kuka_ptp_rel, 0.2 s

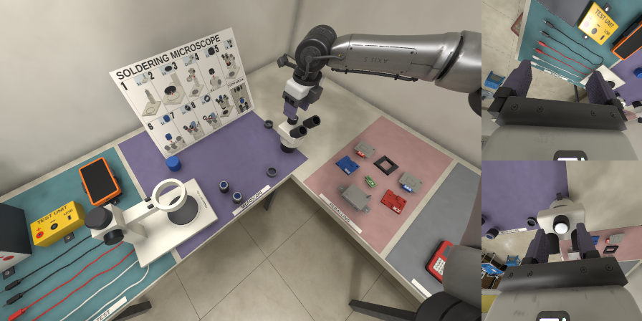R joints 119 53 -124 95 -74 79 20, 542 -357 179, 0 0 -100, 26 -97 0, 48. L joints 104 73 -86 101 97 -106 63, 460 459 254, 0 0 -100, 56 -83 0, 94. Torso joints 223. Base. Camera 222 -29 576, 48 -22 -85, -42 -91 0

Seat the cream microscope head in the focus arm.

R: PTP_REL {A1 -1.82, A2 0.18, A3 -0.30, A4 0.51, A5 -1.28, A6 -1.85, A7 0.50}
